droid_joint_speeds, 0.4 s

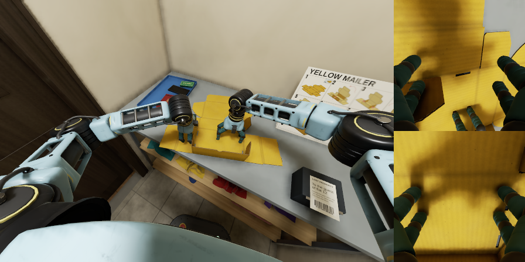R joints 90 13 -109 70 -83 72 -38, 530 -48 836, 0 0 -100, 6 -100 0, 91, tips 18 -53 131, 19 54 131, -19 54 131, -19 -53 131. L joints 58 43 -68 115 -131 91 68, 489 144 879, 37 2 -93, 93 5 37, 91, tips 18 53 131, 19 -54 131, -19 -54 131, -19 53 131. Torso joints 667. Base. Head 14 52. Camera 124 19 1360, 60 14 -79, 23 -97 0

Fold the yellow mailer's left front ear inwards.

[0.00, 0.00, 0.00, 0.00, 0.00, 0.00, 0.00, 0.21, 0.000, 0.000, 0.000, 0.000, 0.000, 0.000, 0.000, -0.003, 0.000, 0.000, 0.000, 0.000, 0.07, -0.36, 0.02, -0.40, 0.28, 0.17, -0.07, 0.19, 0.000, 0.000, 0.000, 0.000, 0.000, 0.000, 0.000, 0.000, 0.000, 0.000, 0.000, 0.000, 0.000, 0.000, 0.000, 0.000, 0.00, 0.00]
